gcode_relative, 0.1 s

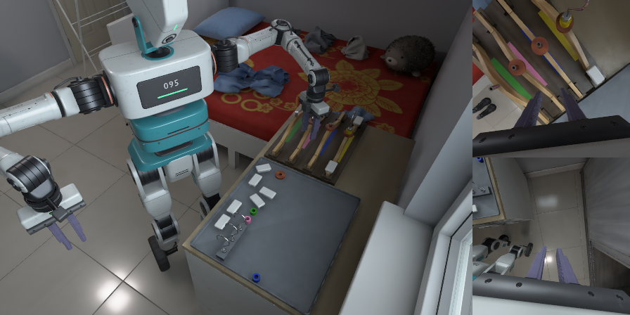R 398 -403 1029, 0 0 -100, 17 -99 0, 26. L 260 507 904, 0 1 -100, 100 -8 0, 50. Base. Camera 1005 -247 1772, -62 34 -70, 50 87 -2

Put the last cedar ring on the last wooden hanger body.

T2 G91 G1 X9.0 Y-18.9 Z-8.0
